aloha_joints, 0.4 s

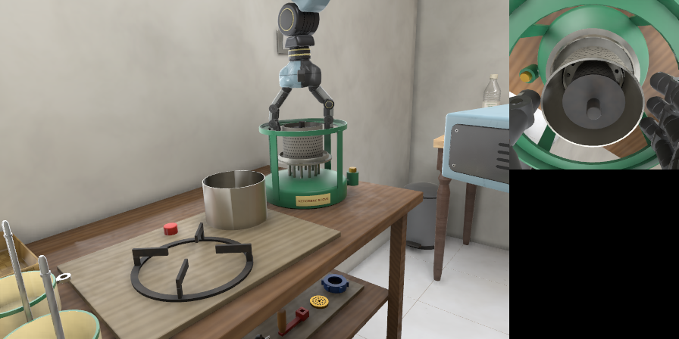R joints -1 36 7 99 -5 45 -45, 739 71 205, -1 0 -100, 57 82 0, 125, tips 0 -75 176, 30 71 178, 0 74 178, -30 71 178. Torso joints 542. Camera -122 626 358, 88 -41 -26, -44 -90 -6
[-0.017, 0.634, 0.117, 1.733, -0.094, 0.785, -0.792, 0.82, 0.000, -0.075, 0.176, 0.030, 0.071, 0.178, 0.000, 0.074, 0.178, -0.030, 0.071, 0.178, 0.542]

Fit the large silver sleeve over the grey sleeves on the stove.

[-0.017, 0.581, 0.122, 1.715, -0.085, 0.856, -0.782, 0.85, 0.000, -0.078, 0.176, 0.030, 0.076, 0.178, 0.000, 0.076, 0.178, -0.030, 0.076, 0.178, 0.542]
